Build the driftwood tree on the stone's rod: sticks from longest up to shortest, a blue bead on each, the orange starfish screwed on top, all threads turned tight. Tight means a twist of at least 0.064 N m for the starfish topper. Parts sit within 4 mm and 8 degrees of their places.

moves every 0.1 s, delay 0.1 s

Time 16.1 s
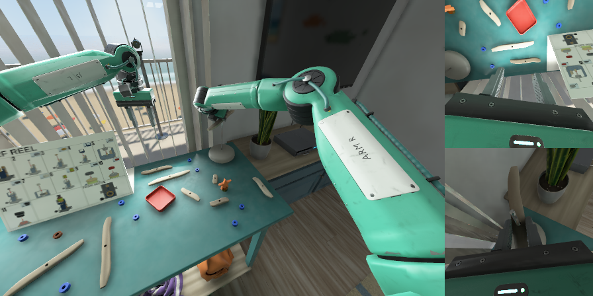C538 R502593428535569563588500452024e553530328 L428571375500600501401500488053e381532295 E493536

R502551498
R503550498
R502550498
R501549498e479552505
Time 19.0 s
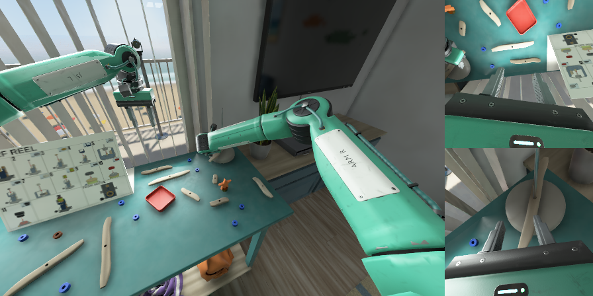C538 R487628411505569572600500494052e562545333 L428571375500600501401500488053e381532295 E493536

R482505493499482501500
R482505495500482500500
R481507497500481500500
R481508498500482500500
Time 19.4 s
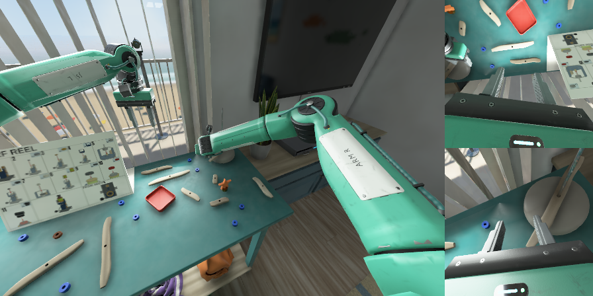C538 R478630409485569570598499522052e565547334 L428571375500600501401500488053e381532295 E493536

R480509499500482501500
R479510498500481500500
R480511498500482500500e483523502
R481510498500482500500e483525502
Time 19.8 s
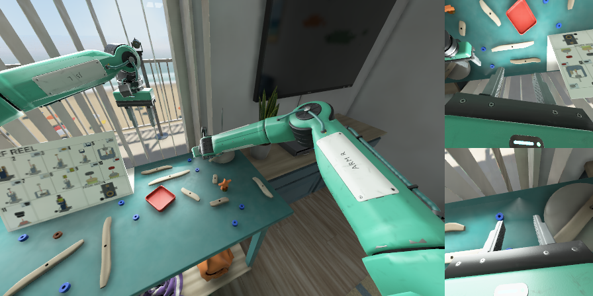C538 R469634410466570563588499548052e564552335 L428571375500600501401500488053e381532295 E493536

R483511497499482500500e480522501
R483509497500483500500e476521501
R486506497501487501500e479520500
R491503496501492501500
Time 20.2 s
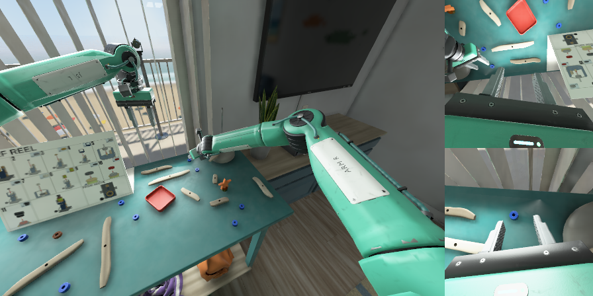C538 R460638410451570552573500568052e561556335 L428571375500600501401500488053e381532295 E493536

R497502496500496500500 L502500498
R501501496500498500500
R502500496
hold
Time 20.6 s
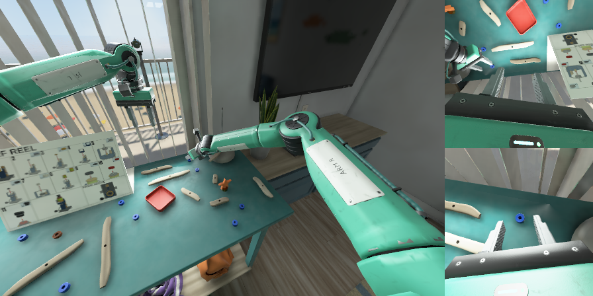C538 R458638410448570549568500573052e560557335 L428571374500600501401500488053e381532295 E493536

hold
R498505499
R495511503
R490519508
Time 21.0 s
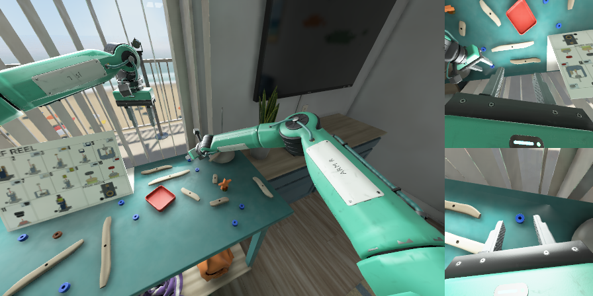C538 R457640411447570549568500573052e558560335 L428571374500600501401500488053e381532295 E493536

R488524510
R493523505
R499516499
R502507496
